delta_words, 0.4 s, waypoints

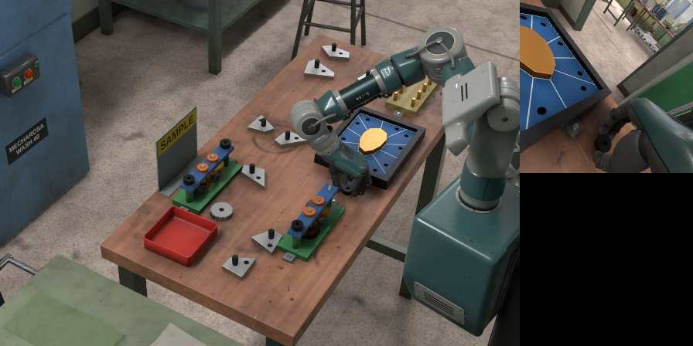R 247 1332 1515, 0 100 -2, 99 0 -13, 22, tips 15 28 124, 24 64 126, 6 64 125, -10 43 56, -22 41 51. Base. Camera 1347, 2 65 76, 100 -3 0

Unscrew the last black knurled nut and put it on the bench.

R right 0 open 11t500495500i500507500m500506500r500498506l500499503
